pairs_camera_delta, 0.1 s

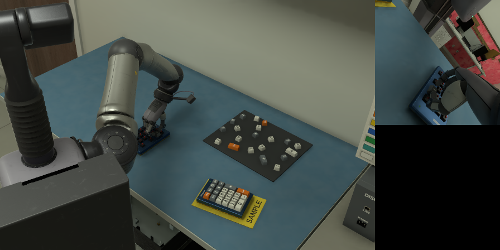R -104 29 1500, -1 79 62, -67 46 -59, 10, tips 14 23 90, 15 54 92, 5 37 58, -9 35 52. Base. Camera 1787, 1 -78 -62

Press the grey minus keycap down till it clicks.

position x=-2 y=-7 z=-4 grip=+1 thumb thumb_x=+0 thumb_y=+1 thumb_z=+0 index index_x=-1 index_y=+1 index_z=+0 middle middle_x=+0 middle_y=+0 middle_z=+1 ring ring_x=+0 ring_y=-1 ring_z=+1 | base forward=+0 left=+0 turn_left=+0.0
